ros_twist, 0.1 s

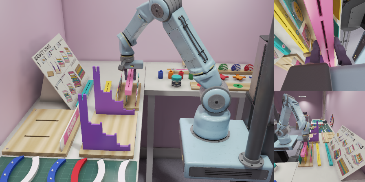R 438 -246 940, 0 0 -100, -100 -1 0, 30. Base. Camera 308 1057 1498, 6 -90 -44, -100 -6 0

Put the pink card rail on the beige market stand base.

twist: {linear: {x: -0.051, y: 0.180, z: -0.001}, angular: {x: 0.00, y: 0.00, z: 0.00}}
gripper: {position: 0.000}
cmd_vel: {linear: {x: 0.000, y: 0.000}, angular: {z: 0.00}}
